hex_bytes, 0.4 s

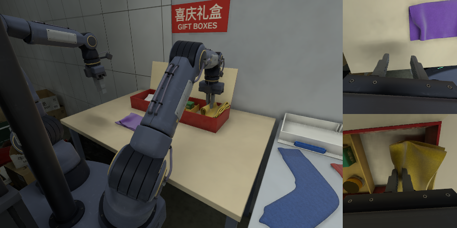R 185 344 798, 0 100 0, 82 0 -57, 9. L -351 253 811, 6 100 6, 70 0 -71, 46. Base. Camera 433, -1 44 90, 100 3 0

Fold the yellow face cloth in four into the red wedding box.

8466BA8E08187F4800F17800800800800800800945800800800
